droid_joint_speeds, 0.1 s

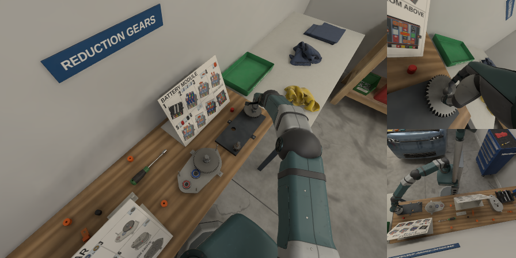R joints -41 75 48 20 0, 629 520 70, 0 0 -100, 75 66 0, 16, tips 15 25 125, 15 69 125, 6 43 74. Torso joints 765. Base. Head 53 58. Camera -18 228 842, 32 42 -85, 80 -60 0

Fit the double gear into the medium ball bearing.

[0.00, 0.00, 0.00, 0.00, 0.00, 0.89, 0.000, 0.012, 0.000, 0.005, -0.013, 0.001, 0.000, 0.000, 0.000, 0.000, 0.000, 0.000, 0.00, 0.00, 0.00]
